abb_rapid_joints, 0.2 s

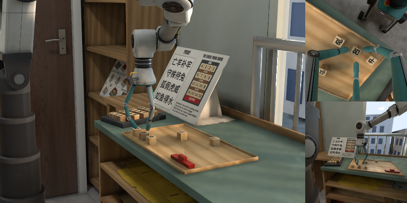R joints 87 45 -116 110 -104 65 161, 399 -153 836, 0 0 -100, 5 100 0, 42, tips 0 -27 200, 24 13 200, -24 14 200. Torso joints 434. Base. Camera -399 -1489 1267, 52 83 -22, 85 -53 0
MoveAbsJ [86.5,45.3,-115.9,109.8,-103.5,64.6,161.1], vmax, fine, tool0;
g_MoveTo 42.3;
Set_thumb [0.0,-27.4,199.9];
Set_index [23.9,13.2,200.2];
Set_middle [-24.2,14.1,199.8];
Set_torso [434.5];
Set_base [0.0,0.0,0.0];

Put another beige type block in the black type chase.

MoveAbsJ [85.1,44.8,-116.2,108.7,-104.5,63.6,161.1], vmax, fine, tool0;
g_MoveTo 41.8;
Set_thumb [0.0,-25.3,199.9];
Set_index [22.0,12.2,200.1];
Set_middle [-22.6,13.1,199.8];
